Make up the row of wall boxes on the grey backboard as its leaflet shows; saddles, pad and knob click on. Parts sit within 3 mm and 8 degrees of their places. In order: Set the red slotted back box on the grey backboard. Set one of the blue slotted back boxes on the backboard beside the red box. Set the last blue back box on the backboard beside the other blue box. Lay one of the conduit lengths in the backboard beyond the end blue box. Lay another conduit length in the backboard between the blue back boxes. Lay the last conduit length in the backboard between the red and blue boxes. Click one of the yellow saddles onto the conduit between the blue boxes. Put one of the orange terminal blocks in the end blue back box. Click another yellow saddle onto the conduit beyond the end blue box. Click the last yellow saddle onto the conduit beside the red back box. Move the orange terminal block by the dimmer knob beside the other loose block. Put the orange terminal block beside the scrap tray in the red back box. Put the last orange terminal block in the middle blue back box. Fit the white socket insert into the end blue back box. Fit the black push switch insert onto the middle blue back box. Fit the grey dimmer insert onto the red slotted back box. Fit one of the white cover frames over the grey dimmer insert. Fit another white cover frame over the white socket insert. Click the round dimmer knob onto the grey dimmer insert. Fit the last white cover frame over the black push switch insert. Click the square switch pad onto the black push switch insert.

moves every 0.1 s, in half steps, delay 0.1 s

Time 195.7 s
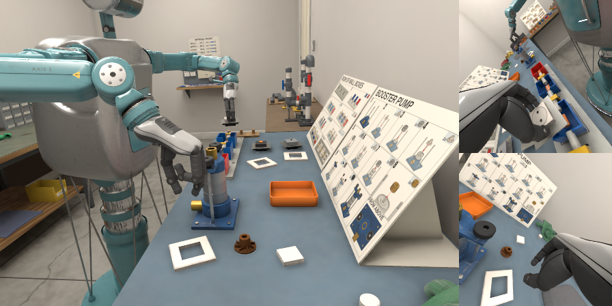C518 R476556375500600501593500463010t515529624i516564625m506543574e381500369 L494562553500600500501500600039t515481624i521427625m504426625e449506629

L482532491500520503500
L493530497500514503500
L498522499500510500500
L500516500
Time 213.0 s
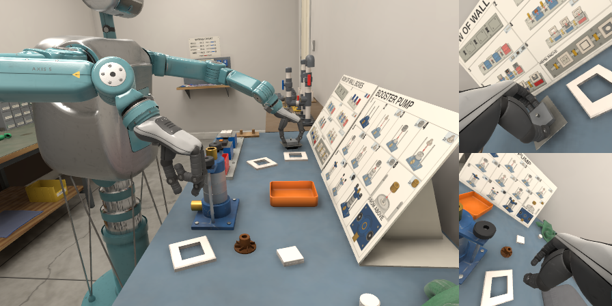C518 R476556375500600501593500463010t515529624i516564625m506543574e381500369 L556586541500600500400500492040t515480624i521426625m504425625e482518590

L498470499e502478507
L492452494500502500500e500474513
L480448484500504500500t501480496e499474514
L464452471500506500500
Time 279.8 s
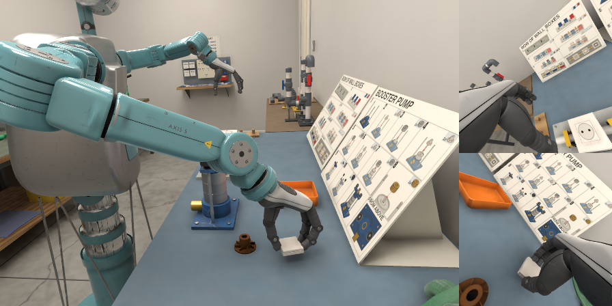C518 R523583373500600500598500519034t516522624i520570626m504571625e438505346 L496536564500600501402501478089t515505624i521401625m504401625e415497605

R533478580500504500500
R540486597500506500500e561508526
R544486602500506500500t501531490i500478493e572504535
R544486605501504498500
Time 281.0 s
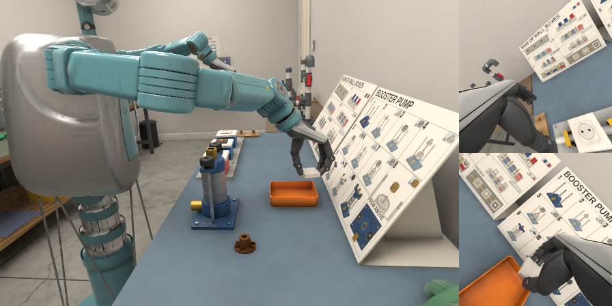C518 R549573434500600500600500508034t514522624i520570625m504571625e479509379 L496536564500600501402501478089t515505624i521401625m504401625e415497605

R526486608498506499500
R504486606500506497500
R480484602501504498500e525494571
R453486593500504500500e516490557
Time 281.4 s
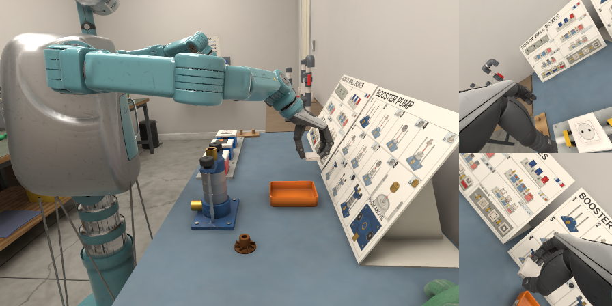C518 R552570456501600500600499503034t514522624i520570625m504571625e486510397 L496537564500600501402500478089t515505624i521401625m504401625e415497605

R434486585500506500500e512492546
R421486580500506500500e509496540
R416486576500504500500e507498542
R416486573500504500500e507498549
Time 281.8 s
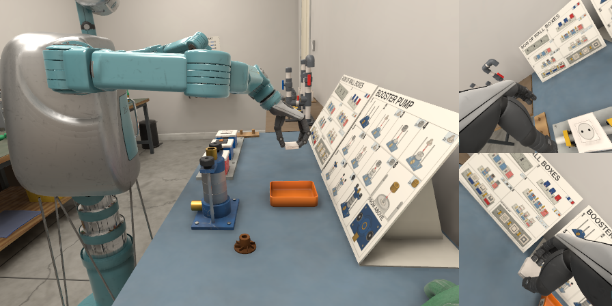C518 R538567474501600500600499499034t514522624i520570625m504571625e488508407 L496537564500600501402500478089t515505624i521401625m504401625e415497605

R414488572500506500500e506498556
R413488574500506500500e504498565
R414488575500506500500e500498570
R416488573
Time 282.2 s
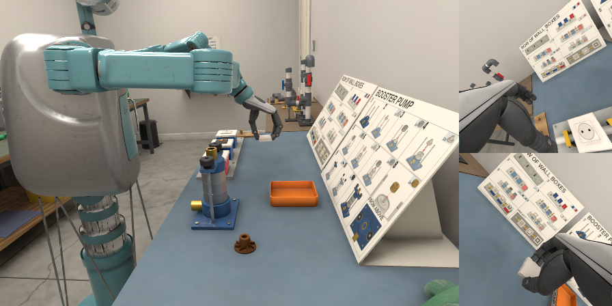C518 R520564490501600500600499495034t514522624i520570625m504571625e489508420 L496537564500600501402500478089t515505624i521401625m504401625e415497605

R416488573499504502500
R416488573499506502500
R416488573500506500500
R421492567500504500500e478500582
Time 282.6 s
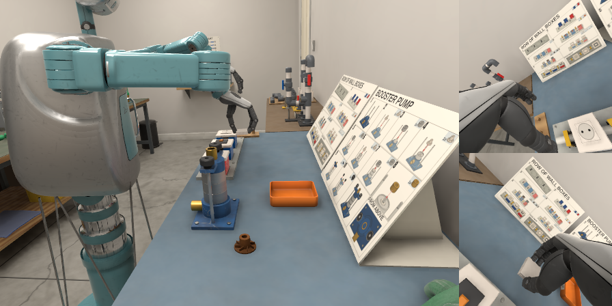C518 R504562503501600500600499492034t514522624i520570625m504571625e488509433 L496536564500600501402500478089t515505624i521401625m504401625e415497605

R432498559502504501500e475500572
R451512545502504501500
R465528531t504531490
R480536515500502500500
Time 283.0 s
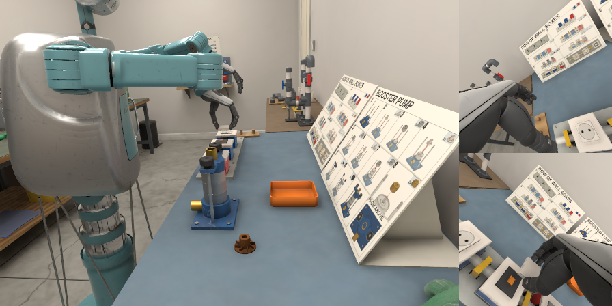C518 R489562517501600500599499488034t514522624i520570625m504571625e482511449 L496536564500600501402501478089t515505624i521401625m504401625e415497605

R492534507
R497526503
R500516500
R501508498
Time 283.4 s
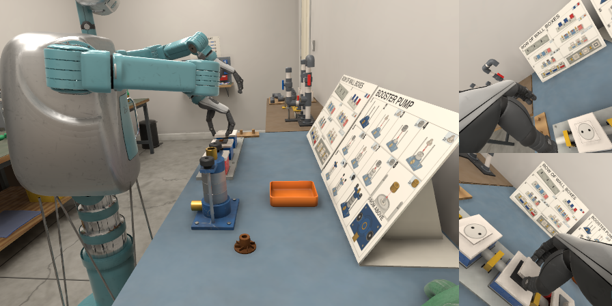C518 R487569518501600500599499488034t515522624i520570625m504571625e480514451 L496536564500600501402500478089t515505624i521401625m504401625e415497605

R501504498
hold
hold
R500506500497502500500
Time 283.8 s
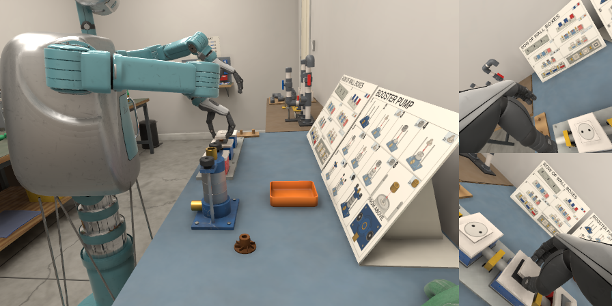C518 R487569518501600500599499488034t515522624i520570625m504571625e481515451 L496536564500600500402501478089t515505624i521401625m504401625e415497605

R500510500
R500512500498500499500
R499510502498498499500
R499510502
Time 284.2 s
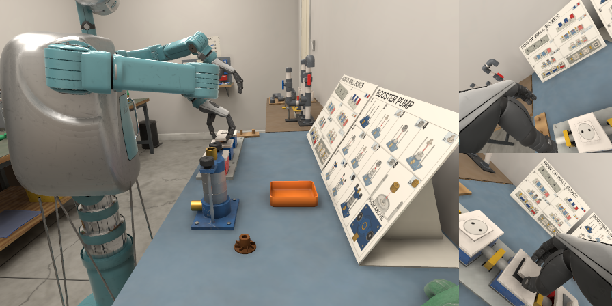C518 R487572518501600499599498487034t515522624i520570625m504571625e480516451 L496536564500600501402501478089t515505624i521401625m504401625e415497605

R500512500
R500512500e496520499
R500516500e494526498
R500520500
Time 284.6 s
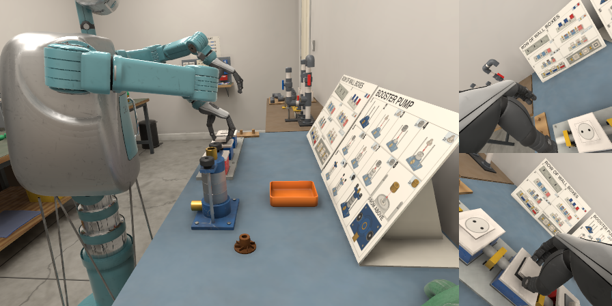C518 R487573518502600499599498488033t515522624i520570625m504571625e479518451 L495536564500600501402501478089t515505624i521401625m504401625e415497605

R500522500
R500524500
R500526500
hold
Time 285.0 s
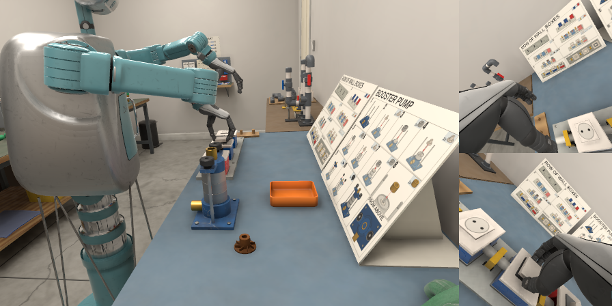C518 R487573518502600499599498487033t514521624i520569625m504570624e479519451 L495536564500600501402501478089t515505624i521401625m504401625e415497605

hold
R498526499
R498528499
hold
R498528499
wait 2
R498518499
R498510499t503524494i500485496m501493499
R498506499t501508499i500495499m500497499
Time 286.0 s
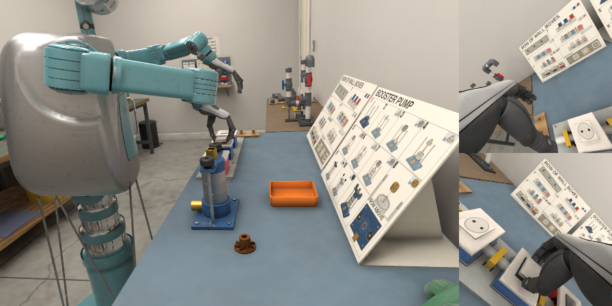C518 R487573518502600498599498488034t515521624i520569625m504570625e479519451 L496537564500600501402501478089t515505624i521401625m504401625e415497605

R498502499t500499500i500501500m500500499
Rt500499500m500501499
Rt500498500i500501500m500501500
Rt500498500i500502500m500502500
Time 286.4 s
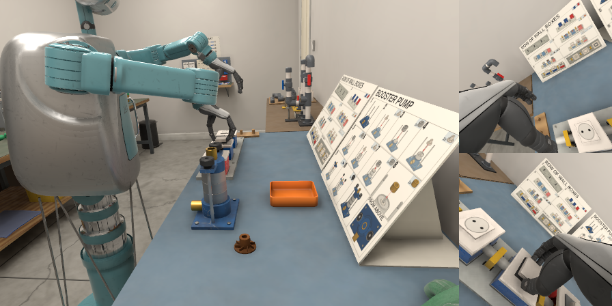C518 R487573518501600498599498488038t515518624i521571625m504571624e479519451 L496536564500600500402501478089t515505624i521401625m504401625e415497605

Rt500495500i500506500m500506501
R500500500i500507500m500507501
Rt500498500i500505500m500505501
hold
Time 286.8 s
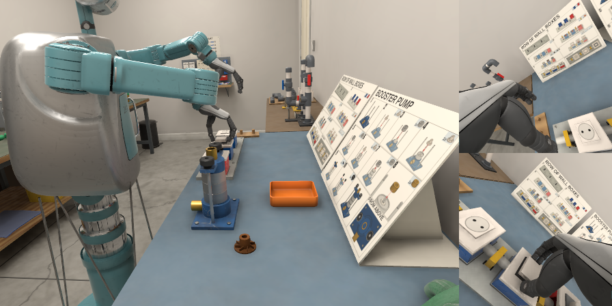C518 R487573518501600498599499488049t514514624i521578625m504578625e479519451 L496536564500600501402501478089t515505624i521401625m504401625e415497605

hold
R499490502
R499482502502502501500
R499480502
R500482500502500501500
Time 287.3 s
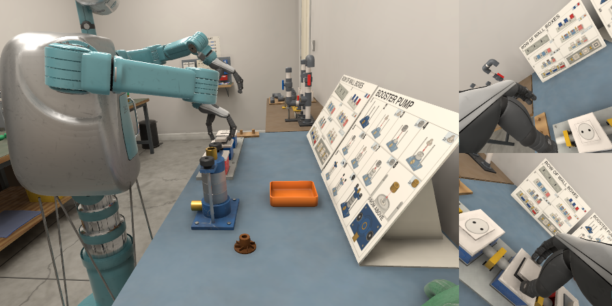C518 R487571518501600499599499487048t515515624i521578625m504578625e479518451 L496536564500600500402501478089t515505624i521401625m504401625e415497605

R500486500502500501500
R502492501
hold
R499500502
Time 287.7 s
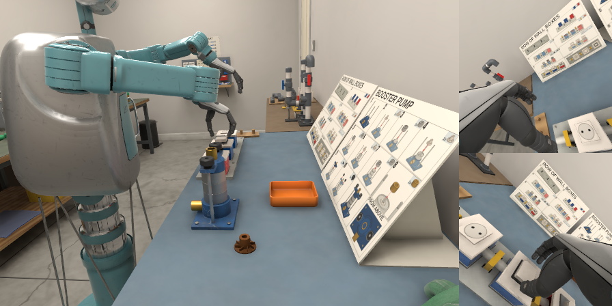C518 R487568518500600500599500487048t515515624i521578625m504578625e480517451 L496536564500600501402501478089t515505624i521401625m504401625e415497605

Rt501504500i501498500m500497500
Rt501510500i501492500m500492500
Rt500513500i500488500m500488500
Rt500512500i500488500m500488500
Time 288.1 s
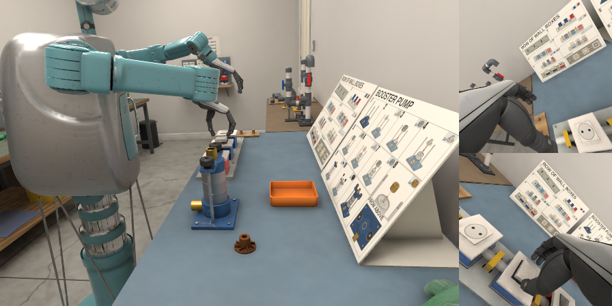C518 R487568518500600500599500487034t515522624i521571625m504571625e480517451 L496536564500600501402501478089t515505624i521401625m504401625e415497605

Rm500493500
Rt501506498i500496499m500498499
Rt500499500i500499500m500498500
Rt500499500m500499500
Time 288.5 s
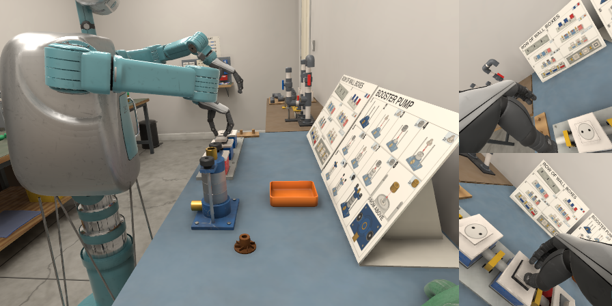C518 R487568518500600500599500487019t515530624i521564625m504564625e480517451 L496536564500600501402501478089t515505624i521401625m504401625e415497605

Rt501510497i499493498m500496499
Rt500500501i500499500m500498500
Rt500502500i500499500m500499500
Rt501510497i500494498m500496499
Rt499500500i500501500m501500500
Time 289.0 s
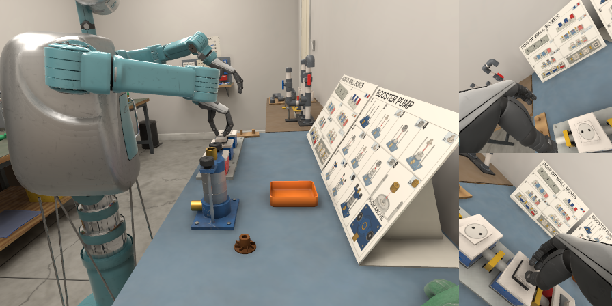C518 R487568518500600500599500487014t516532624i521562625m504562625e480517451 L496536564500600501402501478089t515505624i521401625m504401625e415497605

Rt500509498i500495499m500497499
Rt499494502i500504502m500502501
R500504500t500502500i500499500m500499500
R500508500t500494502i500503501m500502501
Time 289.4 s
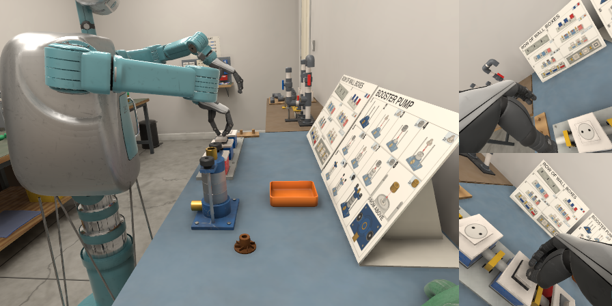C518 R487568518500600500599500487007t515537623i521559624m504560625e480517451 L496536564500600500402501478089t515505624i521401625m504401625e415497605

R500510500
R500512500
R500512500
R500516500t500497500
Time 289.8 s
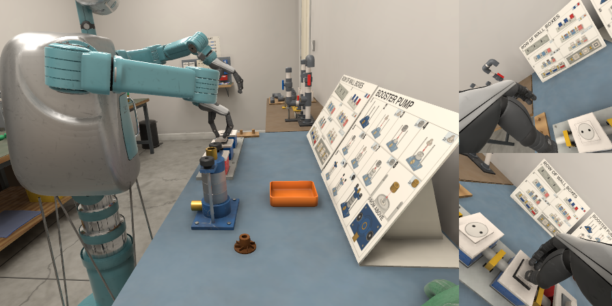C518 R487569518500600500599500487011t515534624i521561625m504561625e479518451 L496536564500600501402501478089t515505624i521401625m504401625e415497605

R500520500t500497501i500501501
R500524500t500496501
R500526500
hold
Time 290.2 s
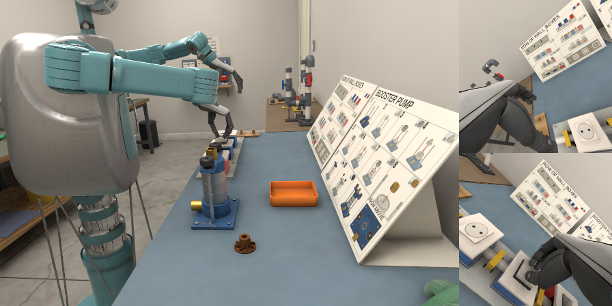C518 R487570519501600501599499487011t515534624i521560625m504561625e479518451 L495536564501600501402501478089t515505624i521401625m504401625e415497605

Rt500496501i501503501m500501501
hold
R498524499
R498526499i501504501
R498530499t500495502m500501502
R498532499t501495502i501505501m500502502
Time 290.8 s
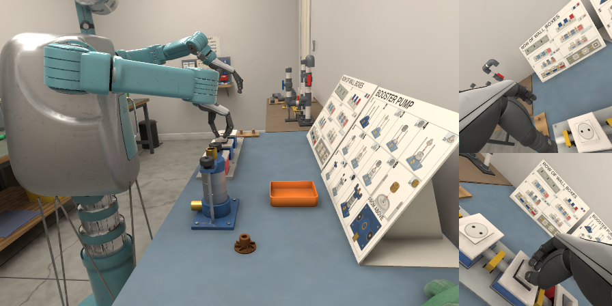C518 R487570519501600501599499487011t515534624i521560625m504561625e479519451 L495536564501600501402501478089t515505624i521401625m504401625e415497605

R498534499
R498536499i500504501
Rt501493501
hold
Rt501492502
Rt502493502
R498534499t502493502
R498524499t502492502
R498514499m500503502e502498501
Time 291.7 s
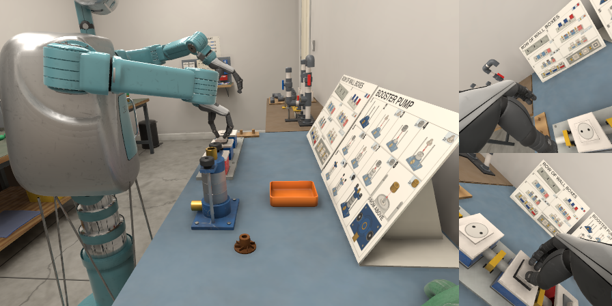C518 R487570519501600501599499487012t514534624i522561625m504561625e479519451 L495536564501600501402501478089t515505624i521401625m504401625e415497605

R498502499
R498494499i499504502
R498490499t501494502
R500488500t500502500i500498500m500500499
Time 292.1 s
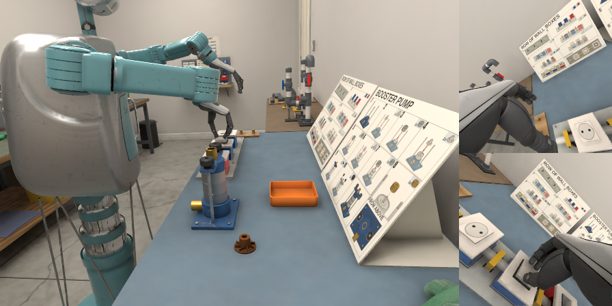C518 R487569518500600500599500487021t516528625i521564626m504563627e480517451 L496536564500600500402500478089t515505624i521401625m504401625e415497605

Rt499505499i500496499m500498499
Rt499506499m500498499
Rt499504499i500498499
hold
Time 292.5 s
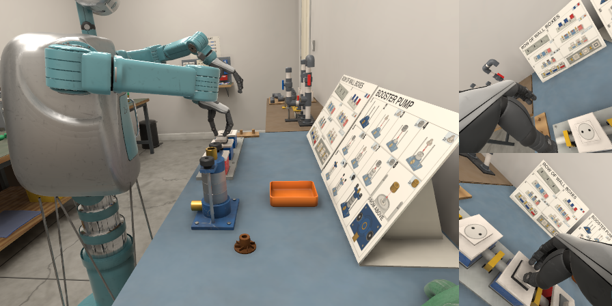C518 R487568518500600500599500487016t516530625i521562626m504562626e480517451 L496536564500600501402501478089t515505624i521401625m504401625e415497605

hold
R501482498500498500500
R501464496
R508454483500496500500e515462481
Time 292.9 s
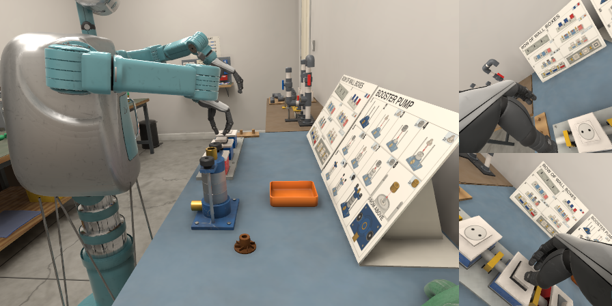C518 R487564518500600500599500488014t515532625i521561626m504561626e481515450 L496536564500600500402501478089t515505624i521401625m504401625e415497605

R514458470500494500500e522452466
R523470449500492500500e528454443
R531486433500492500500e530458424
R538496418500490500500e528468407
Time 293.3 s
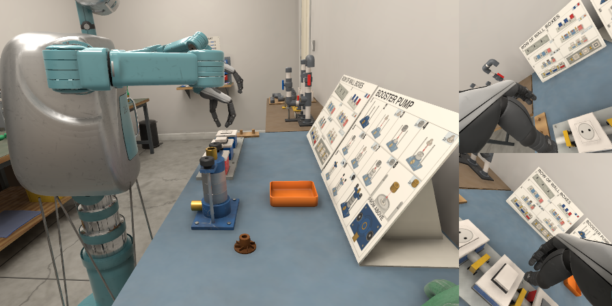C518 R492557508501600500600499493014t515532625i521561626m504561626e486505440 L496536564500600500402501478089t515505624i521401625m504401625e415497605

R543498409499490502500e523482395
R544498404499488502500e515492389
R544500404500488500500e506494387
R544500404500490500500e497494385
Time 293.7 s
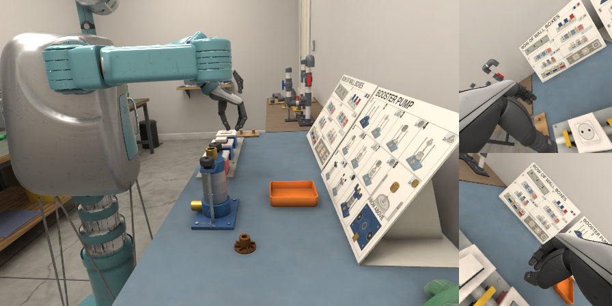C518 R501557489501600500600499501014t515532625i521561626m504561626e489503416 L496537564500600500402500478089t515505624i521401625m504401625e415497605

R544498404499490502500
R545500405499488502500
R545500405500488500500
R544500404500490500500
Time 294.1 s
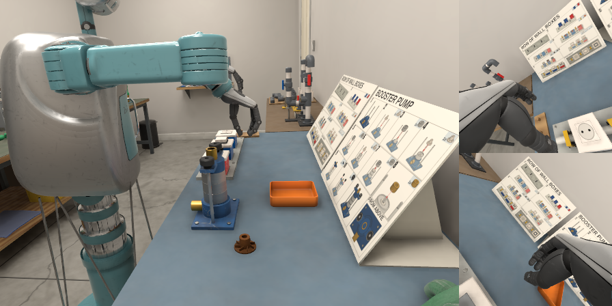C518 R510557469500600500600500510014t515532625i521561626m504561626e485502392 L496536564500600500402501478089t515505624i521401625m504401625e415497605

R544500404500490500500
R543500409500490500500
R539498413500490500500
R533498427500492500500
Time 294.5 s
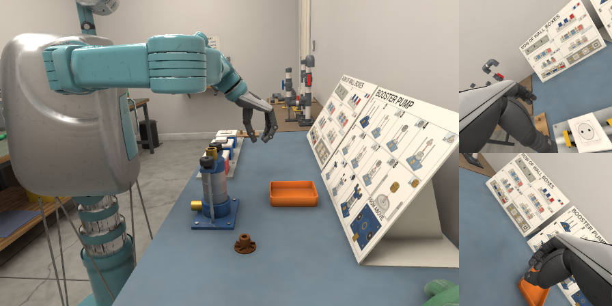C518 R519557449500600500599500517014t515532625i521561626m504561626e475503373 L496536564500600500402501478089t515505624i521401625m504401625e415497605

R528500443500494500500
R521500458500494500500
R515500468
R509500479500498500500
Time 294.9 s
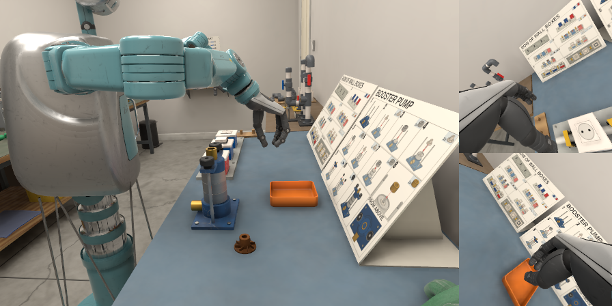C518 R523556439500600500598500521014t515532625i521561626m504561626e470503366 L496536564500600500402501478089t515505624i521401625m504401625e415497605

R504500488
hold
R501500498
hold
hold
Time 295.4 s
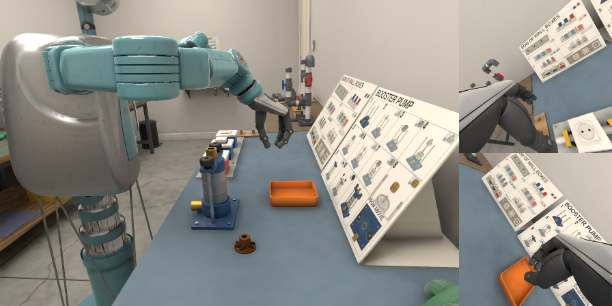C518 R524556438500600501598500522014t515532625i521561626m504561626e469503365 L496536564500600501402501478089t515505624i521401625m504401625e415497605

hold
Rt500495500i500505500m500505500
Rt500489500i500511500m500510500
Rt500485500i500516500m500515500
Rt500482500i500518500m500517500
Rt500482500i500518500m500518500
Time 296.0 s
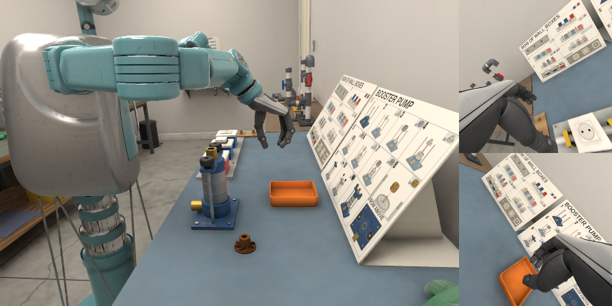C518 R524556438500600501598500522037t515521625i521574626m504573626e469503365 L496536564500600501402501478089t515505624i521401625m504401625e415497605

Rt500481500i500518500m500518500
Rt500483500i500516500m500517500
Rm500511499
Rt500494499
